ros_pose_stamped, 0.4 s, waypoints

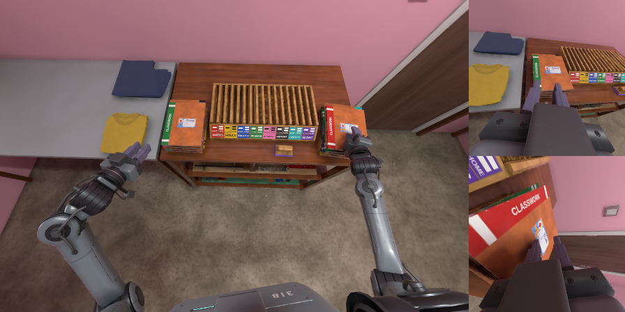R 507 -575 128, 84 -40 -38, 33 -18 93, 28. L 495 273 255, 83 -34 -44, -37 -93 0, 28. Base. Camera 215 -8 789, 36 -5 -93, -14 -99 0
right_pose: {position: {x: 0.5069, y: -0.5751, z: 0.1279}, orientation: {x: 0.707, y: 0.435, z: 0.304, w: 0.468}}
right_gripper: {position: 0.0276}
left_pose: {position: {x: 0.4954, y: 0.2728, z: 0.2552}, orientation: {x: 0.832, y: -0.159, z: 0.521, w: 0.103}}
left_gripper: {position: 0.0278}
base: {forward: 0.0000, left: 0.0000, turn_left: 0.000}

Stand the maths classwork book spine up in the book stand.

right_pose: {position: {x: 0.3964, y: -0.4914, z: 0.1268}, orientation: {x: 0.665, y: 0.422, z: 0.330, w: 0.520}}
left_pose: {position: {x: 0.4952, y: 0.2729, z: 0.2552}, orientation: {x: 0.832, y: -0.159, z: 0.521, w: 0.103}}
base: {forward: 0.0000, left: 0.0001, turn_left: 0.000}
